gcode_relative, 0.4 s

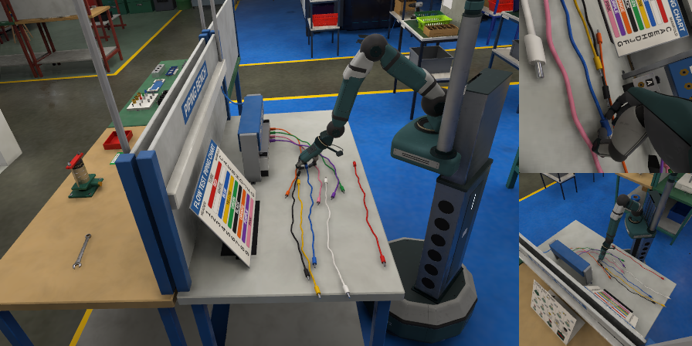R 463 323 -2, 32 -15 -93, 43 90 0, 9, tips 17 29 107, 18 64 107, 6 43 75. Base. Camera -484 1439 964, 62 -55 -55, -70 -71 -9

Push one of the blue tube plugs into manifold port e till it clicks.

G91 G1 X0.0 Y0.0 Z0.0 A0.0 B0.0 C0.0 S0.2
M100 (thumb) 0.7 2.2 -1.1
M100 (index) 1.3 -5.2 -1.2
